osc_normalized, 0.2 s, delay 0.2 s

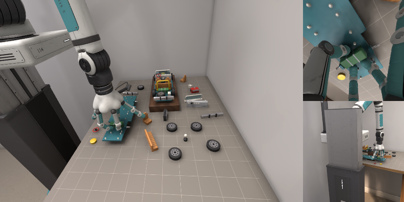R 388 -147 44, 0 0 -100, -9 -100 0, 31, tips 0 -24 146, 106 -35 136, 13 19 146, -13 19 146, -105 -34 136. Base. Camera 571 -560 406, -6 84 -55, 99 0 -11

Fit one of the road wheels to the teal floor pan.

[-0.001, -0.001, 0.014, 0.000, 0.000, 0.000, 0.58, 0.000, 0.000, 0.000, 0.009, -0.003, -0.008, 0.000, 0.000, 0.000, 0.000, 0.000, 0.000, 0.000, 0.000, 0.000, 0.000, 0.000, 0.000]
